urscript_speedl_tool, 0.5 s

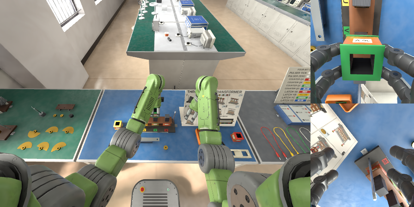R 234 622 396, -1 100 0, -58 0 -82, 75, tips 18 -46 147, 18 45 147, -18 45 146, -18 -45 146. L 0 646 440, 0 100 1, 1 -1 100, 45, tips 18 30 146, 18 -31 146, -18 -31 146, -18 30 146. Base. Head 0 52. Camera 1675, 0 79 61, 100 0 0

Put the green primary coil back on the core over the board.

speedl(in_tool([0.212, -0.107, 0.027, 0.01, -0.01, 0.61]), a=5) # right
rq_move(103) # right
set_thumb([0.000, 0.000, 0.000]) # right
set_index([0.000, 0.000, 0.000]) # right
set_middle([0.000, 0.000, 0.000]) # right
set_ring([0.000, 0.000, 0.000]) # right
speedl(in_tool([-0.004, -0.004, 0.017, 0.00, 0.00, 0.00]), a=5) # left
rq_move(194) # left
set_thumb([0.000, 0.000, 0.000]) # left
set_index([0.000, 0.000, 0.000]) # left
set_middle([0.000, 0.000, 0.000]) # left
set_ring([0.000, 0.000, 0.000]) # left
set_base([0.000, 0.000, 0.000])
set_head([0.00, 0.00])
